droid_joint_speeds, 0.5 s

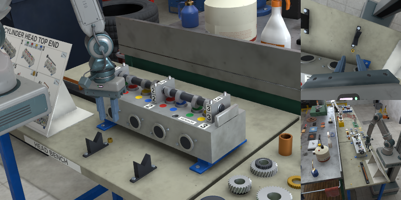R joints 58 33 8 137 -22 11 -52, 269 -265 89, 0 0 -100, -37 93 0, 32. Torso joints 601. Base. Camera -470 -1262 712, 61 67 -43, 71 -70 -9

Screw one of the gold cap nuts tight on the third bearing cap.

[-0.14, 0.22, -0.15, 0.00, -0.02, -0.25, 0.09, 0.70, 0.000, 0.000, 0.000, 0.000]
